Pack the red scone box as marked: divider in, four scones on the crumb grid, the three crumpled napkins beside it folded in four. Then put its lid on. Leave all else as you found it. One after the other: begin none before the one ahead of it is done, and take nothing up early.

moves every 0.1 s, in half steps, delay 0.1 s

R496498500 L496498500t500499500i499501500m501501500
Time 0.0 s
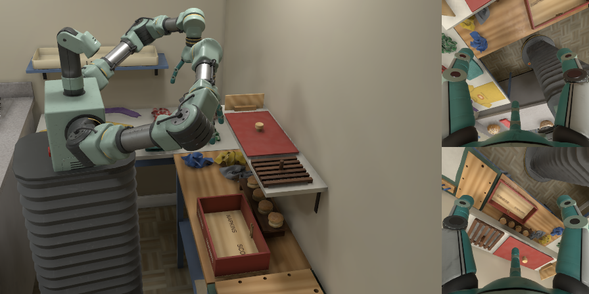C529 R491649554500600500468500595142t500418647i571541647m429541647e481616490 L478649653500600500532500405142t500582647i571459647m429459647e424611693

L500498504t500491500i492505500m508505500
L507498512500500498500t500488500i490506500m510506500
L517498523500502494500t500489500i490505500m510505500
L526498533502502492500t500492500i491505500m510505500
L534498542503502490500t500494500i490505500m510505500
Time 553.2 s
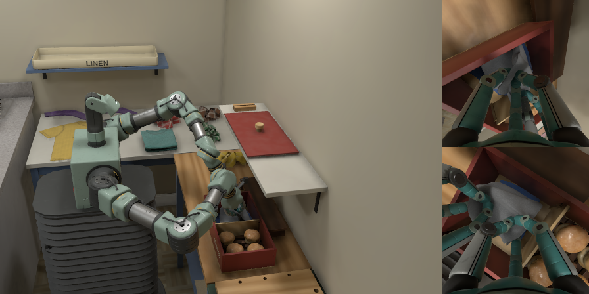C529 R525763600527587541528534410000t500493648i507501648m493507650e476723515 L521763618544590495584461538000t500506648i509495650m494498648e461682677

R497506495493502505500 L494508507509498504500
R497508493492502506500 L494512507509498504500
R495512493492502506500 L492516506511496507500
R495516493492504508500 L492518506511496507500
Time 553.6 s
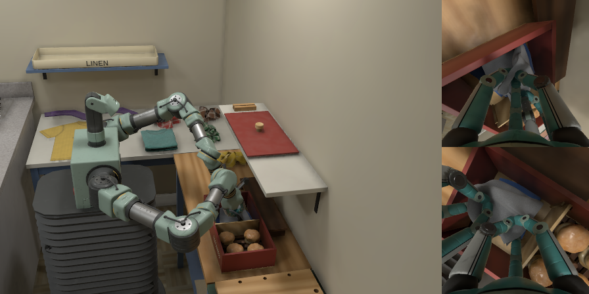C529 R524765600525589538527532409000t500493648i507500648m493506650e477722517 L521764617542591498584461537000t500506648i509495650m493498648e462683674

R494516492490504508500 L492518506511496507500
R494516492492504508500 L490518506509496506500
R494514492492502508500 L490518508507496506500
R492514492494502507500 L490516508
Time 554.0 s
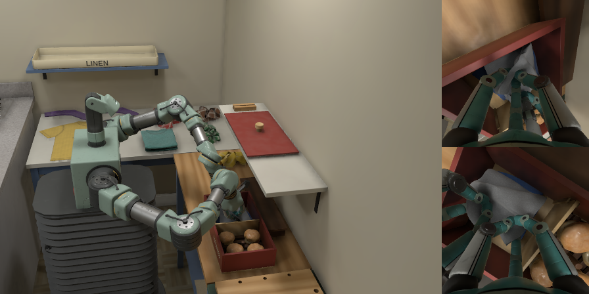C529 R524768600521591535524530408000t500493648i507500648m493506650e478722518 L520767617539592503585462536000t500506648i509495650m493498648e462685671

R494510492495502505500 L492512508505498503500
R495506493 L494508509
R497502493498502502500
R497498493
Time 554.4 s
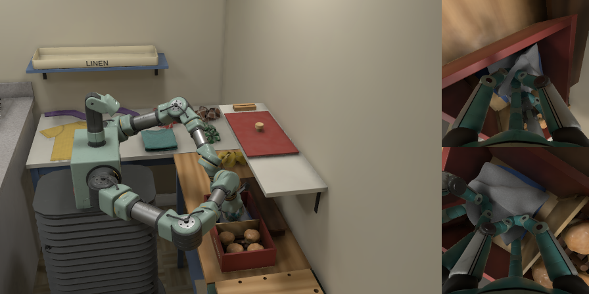C529 R523770600518593533523529407000t500493648i507500648m493506650e479723519 L519770617538593505586463536000t500506648i509494650m493498648e463686669

hold
hold
R497498493 L496500509
R495500493 L494502509
R494502492 L492504508
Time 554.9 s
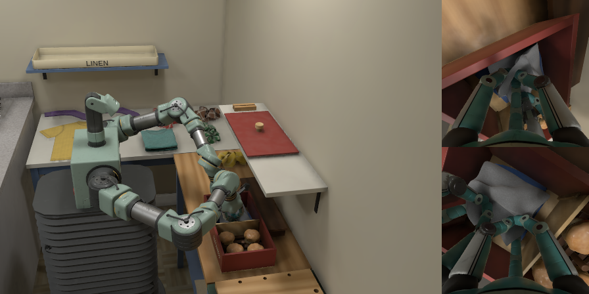C529 R522771600518593533523529407000t500493648i507500648m493506650e479723519 L518770617537593505586463536000t500506648i509494650m493498648e463686669

R492502492 L490506508
R492504492498502502500 L488506508504498501500
R490504491 L486506507
R490504491 L486506507
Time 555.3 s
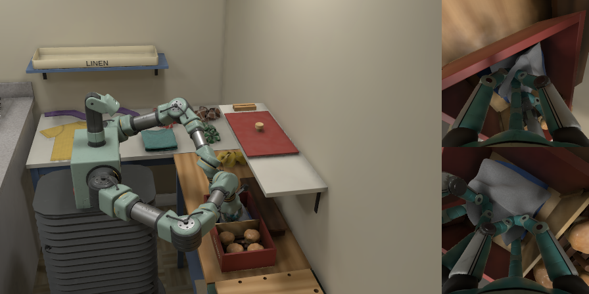C529 R521772599517593533522529407000t500493648i507500648m493506650e478724518 L517771616537593505586463536000t500506648i509494650m493498648e463686669

R490502491 L488504509
R490500491 L490502510
L491500510
L494500509
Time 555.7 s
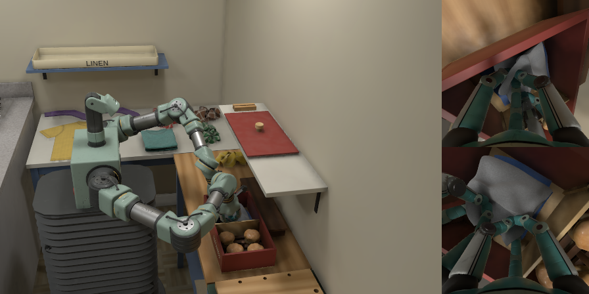C529 R519773599517593533522529407000t500493648i507500648m493506650e478724518 L516772616537593505586463536000t500506648i509494650m493498648e463686669

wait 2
R499494494t500523486i473488479m529481476 L496496509t500479486i469518476m528515478
R499492496t500511492i485495489m516489487 L496494509t500490492i482511486m516507488
Rt500498497i500504497m500498495 Lt500504497i497502495m500498496
Rt500493498i506507499m495501497 L498496510t500508499i503498497m494495498
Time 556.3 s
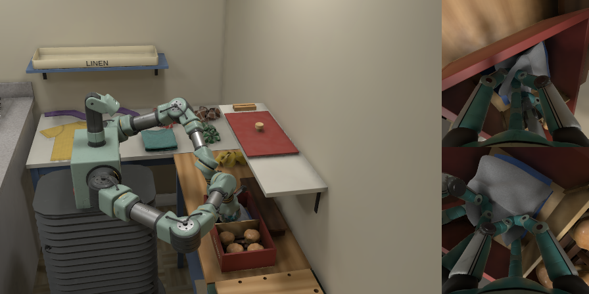C529 R519772599517593533522529407001t500491648i507500647m493506649e478724517 L515772616537593505586463536001t500507647i509495649m493498648e463686669

R497494497498500500500t500494499i507508500m494502498 Lt500509500i504497497m494494499
Rt500495500i506508501m494502499 Lt500507501i504497499m496494500
Rt500498500i503503500m497501500 Lt500502500i503499500m498498500
R498496502t500501500i500501500m499500500 Li501500501m500500501
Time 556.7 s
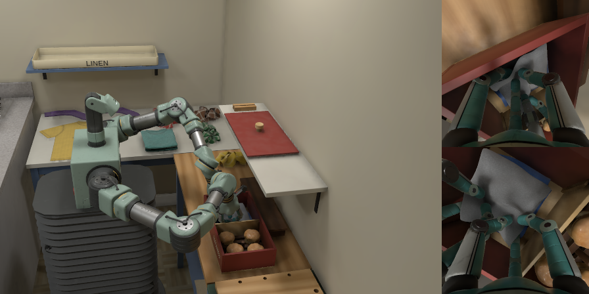C529 R519772598517593532522528406013t500485646i513507646m488507646e477724517 L516772617537593506586463536013t500515646i512493646m487493646e463686669

Ri499499500m501500500
Rm501500500 Lt500499500
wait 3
R497498503 L495496503
L495496505
hold
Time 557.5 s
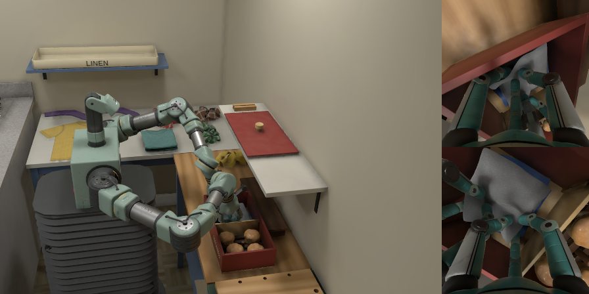C529 R519772598517593532522528406013t500486646i513507646m487507646e478723517 L515772617537593507586463536013t500515646i513493647m487492647e463685669

hold
R498496502 L498498502
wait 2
R498494502 L498494502
R496490499 L496490501
R497484497 L495486503
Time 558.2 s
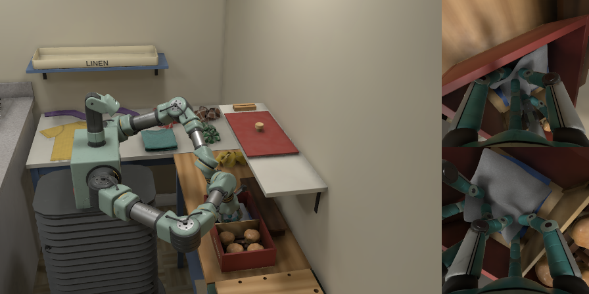C529 R519772598517593532522528406013t500486646i513507646m487507646e478723517 L515772617537593507586463536013t500515646i513493647m487492647e463685669

R497480495 L494482507500500502500
R500478492500500502500 L494480509
R500478490 L495478511497500503500
R501478488 L495476513496502501500
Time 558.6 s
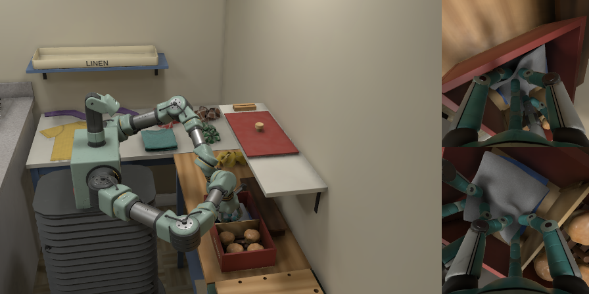C529 R519769597517593532522528406013t500486646i513507646m487507646e477722517 L515770618536593507586464536012t500515646i511492646m487492647e462684670

R499478487 L495476513494502501500
R499478485502500500500 L493476513492502498500
R499478485505498503500 L493478513492502500500i503501500
R500478484507498504500 L492478517492502500500
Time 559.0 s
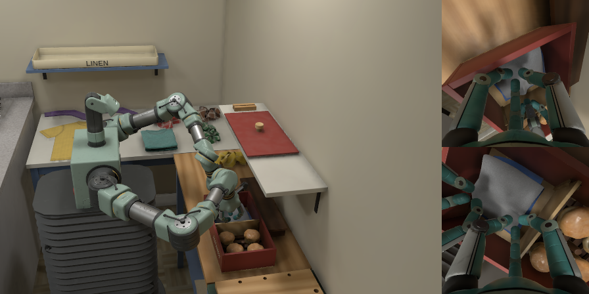C529 R520766595516593532522528407013t500486646i513507646m487507646e476720515 L514766619536593504586465537012t500515646i511492646m487492647e461682673

R499478485507498504500 L492480517491502502500
R499478485507500504500 L492480519489502502500i505500501
R499478487507500504500 L494480519489502502500i506500502
R499478485 L494480519489502502500i507500503
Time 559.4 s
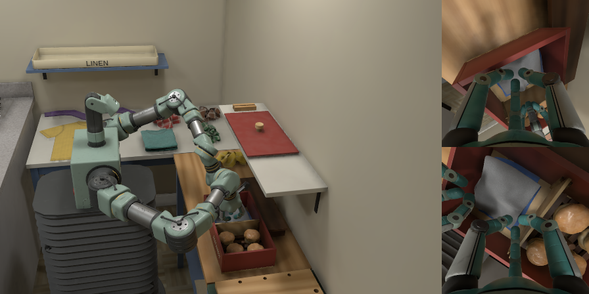C529 R520763592514592536522533408013t500486646i513507646m487507646e474720513 L513763621535594499587468538011t500515646i509493645m487492647e460680679

R499480485506498501500 L492480519490502500500i508500503
R500480484 L493480515490502500500i506499502
R500480484 L491480514492502498500
R498480483502500500500 L491480514494502499500i504498501
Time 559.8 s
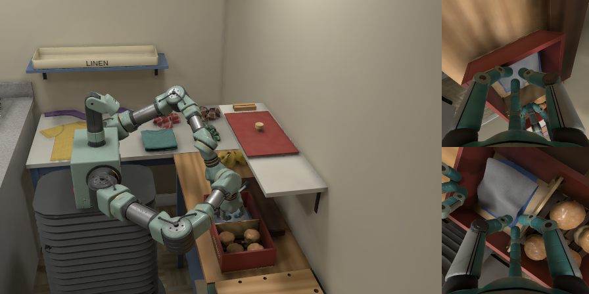C529 R520760590512591540522536409013t500486646i513507646m487507646e472720510 L513759624535593492587471539013t500515646i514494647m487492647e459680686

R497480485502500500500 L490480516i500499500
R495480487 L488480516496502499500i497500499
R495478487502502500500 L489480514496504499500i496500499
R492478488502502498500 L487478513
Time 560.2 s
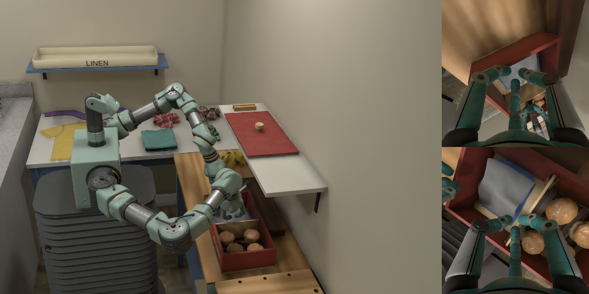C529 R520757587512591541522538410013t500486646i513507646m487507646e471718509 L511757626535593490588471539015t500515646i516492647m487492647e458678690

R492478488502502498500 L487480513498504498500
R490480490502502498500 L487478513
R490478491 L485480513498504498500
R489478493 L485478511498504500500
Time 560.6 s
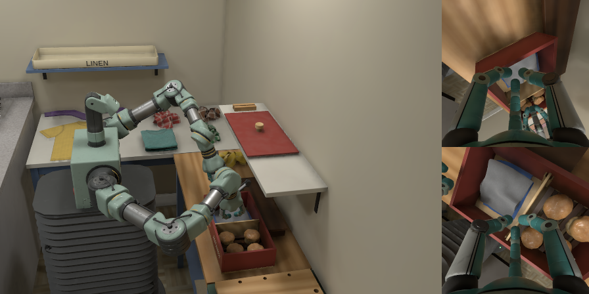C529 R519753584513590542521539410013t500486646i513507646m487507646e468717506 L509753628536592487588471537014t500515646i513492647m487492647e455676695

R487478495500502498500 L483478511498504500500
R487478495 L484478509498504498500
R484478496 L482480508498504498500
R484478496500502500500 L482480506498506498500
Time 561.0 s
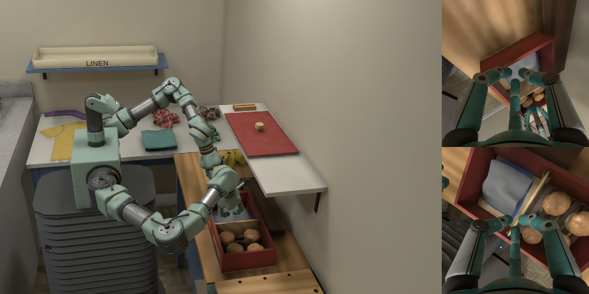C529 R517750583514590542520539410013t500486646i513507646m487507646e467716505 L507750630536592486589470535014t500515646i513492647m487492647e453674698

R484480498 L482480506
R484482500 L482482506500504498500
R484484500 L482484506501504496500
R485486501 L487488505
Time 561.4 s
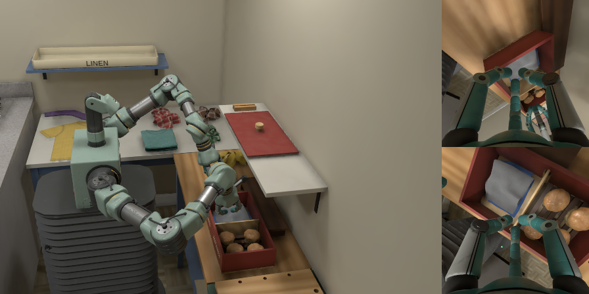C529 R515747582515590542519539410013t500486646i513507646m487507646e466715504 L504747631537592484589470533014t500515646i513492647m487492647e451672700

R489490502502500498500 L489490504
R493492503
L496494501
hold
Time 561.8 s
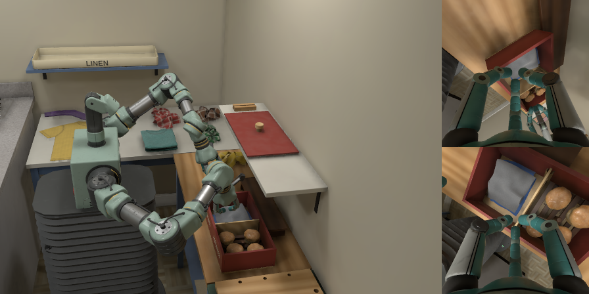C529 R513746582515589543520540410013t500486646i513507646m487507646e465715503 L503746631538591484589468532014t500515646i513492647m487492647e450671701

hold
hold
L491496512502504500500t500504500i503498500m496498500e494496507
L486494527504508501500t500513500i511494500m489494500e488492518
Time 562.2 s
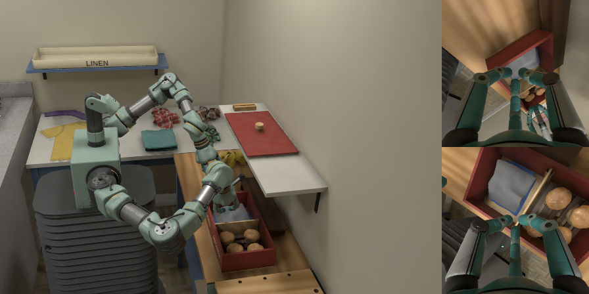C529 R513746583515589543520540410013t500486646i513507646m487507646e465715503 L503745631538591484590469532015t500515646i513492647m487492647e450671701

L478490550508514500500t500519500i516491500m484491500
L473488566512520501500t500515500
L467488581516524502500
L465490589518528502500
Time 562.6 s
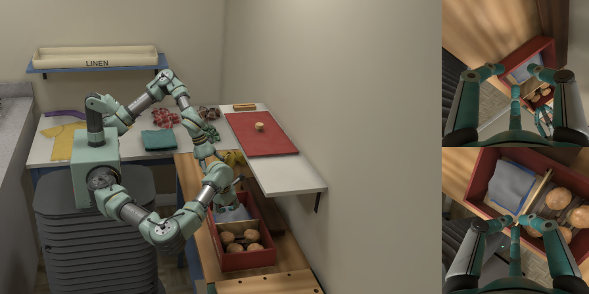C529 R513745583515589543520540410013t500486646i513507646m487507646e465715503 L499744641536592486592467520049t500533646i528484647m472484647e445668709

L466492595520530503500
L468496597520532503500
L471500598518532502500
L475506599518532502500
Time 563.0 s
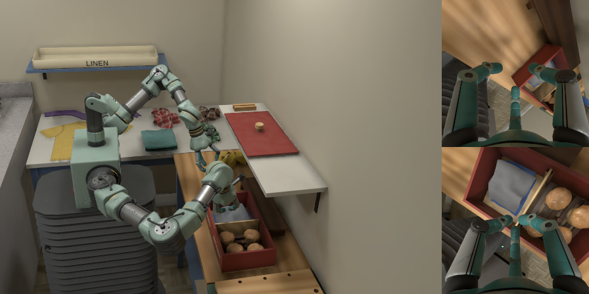C529 R513745583515589543520540410013t500486646i513507646m487507646e465715503 L494743655533594490594467501051t500534646i529483647m471483647e439668717

L481510600518534502500
L485514601520534503500
L491518601518534502500e464516549
L494520599518534502500
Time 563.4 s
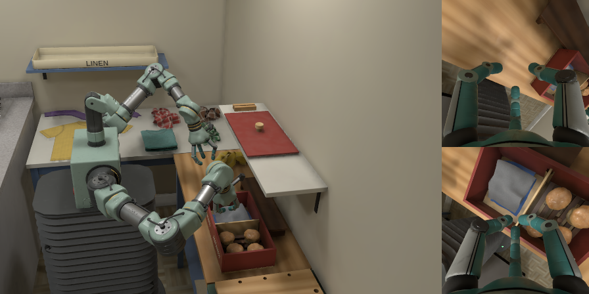C529 R513745583515589543520540410013t500486646i513507646m487507646e465715503 L491746675530595494592469476051t500534646i529483647m471483647e430671731

L496522600518534502500
L496522598518534502500
L498524598518532504500e475538546
L498526598516532504500e477546546
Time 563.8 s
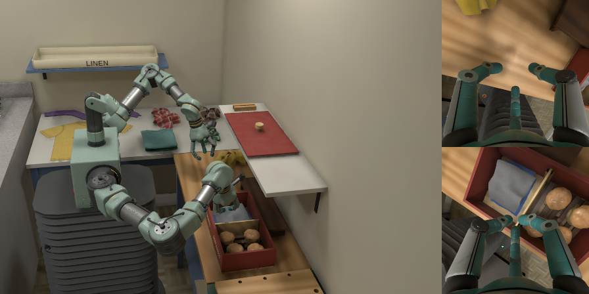C529 R513745583515589543520540410013t500486646i513507646m487507646e465715503 L491750690528596497587473458051t500534646i529483647m471483647e425673737

L502530597513530505500e483556547
L504534597513530507500e484552542
L507538594513528507500e492550533
L508540592513528507500e495552530
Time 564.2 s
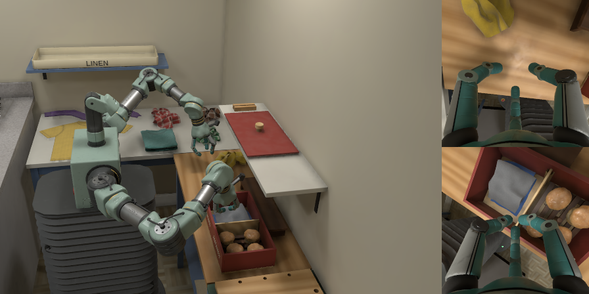C529 R513745583515589543520540410013t500486646i513507646m487507646e465715503 L492755707524597500578480441051t500534646i529483647m471483647e421681745

R498498500 L508538582511526507500e499544522
L508534574511522507500e500536516
L507528557509516504500e504526509
L505520540507512504500e507522506
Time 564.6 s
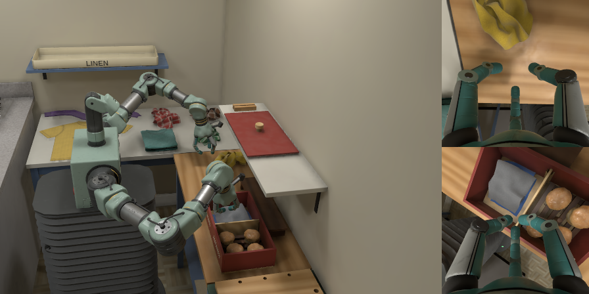C529 R513746583515589543520540410013t500486646i513507646m487507646e465715503 L494763722520598504568488428051t500534646i529483647m471483647e420690750

L503510521
L500502510502504500500
hold
hold
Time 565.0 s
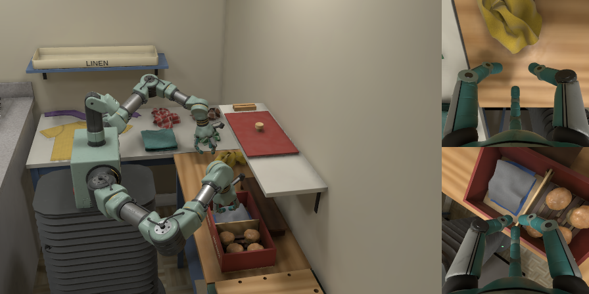C529 R513745583515589543520540410013t500486646i513507646m487507646e465715503 L495764725520598504566490425051t500534646i529483647m471483647e420692751

hold
hold
hold
L500498498
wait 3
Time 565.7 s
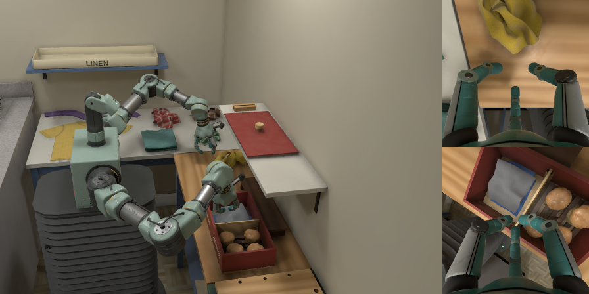C529 R513746583515589543520540410013t500486646i513507646m487507646e465715503 L495764725520598505566490425051t500534646i529483647m471483647e420692751

L502500500
L507504504500500502500
L515508506499500504500
L521512509
L524518510499500506500
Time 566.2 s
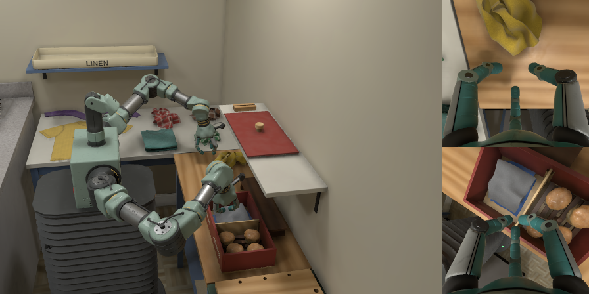C529 R513745583515589543520540410013t500486646i513507646m487507646e465715503 L497766725518598504566491425051t500534646i529483647m471483647e423692750

L526522512499500506500
L526524512498500508500
L524526510498500508500
L524526510498500508500
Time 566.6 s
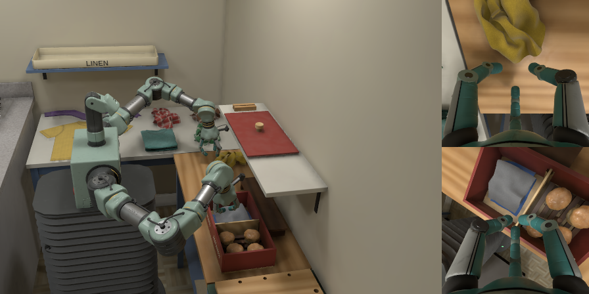C529 R513746583515589543520540410013t500486646i513507646m487507646e465715503 L501769727515599504566493425051t500534646i529483647m471483647e427694748

L523528509498500510500
L521530509498500510500
L515532506498500510500
L509532504498500508500
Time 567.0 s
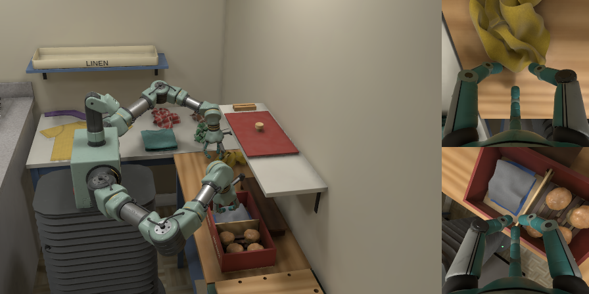C529 R513746583515589543520540410013t500486646i513507646m487507646e465715503 L505774729509600502567496426051t500534646i529483647m471483647e433698745

L506530501499500506500
L502524502499500504500
L500518500
L500508500500500502500
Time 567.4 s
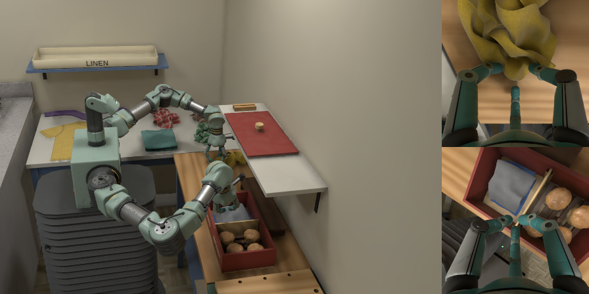C529 R513746583515589543520540410013t500486646i513507646m487507646e465715503 L507780729505600501567498426051t500534646i529483647m471483647e437701742

hold
L498498500
hold
hold
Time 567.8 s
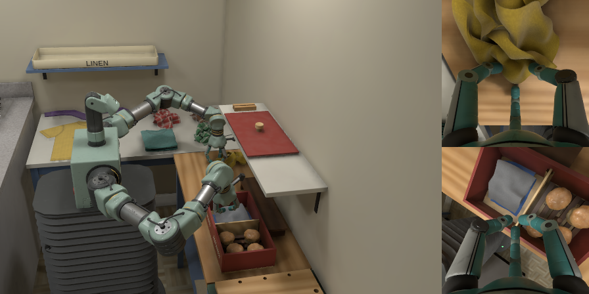C529 R513746583515589543520540410013t500486646i513507646m487507646e465715503 L507781729504600501567498426051t500534646i529483647m471483647e438702742

hold
Lt500496500i496502500m504503500
Lt500495500m505503500
Li496502500m505503500
Lt500495500i496503500m505503500
Lt500495500i496503500m505503500
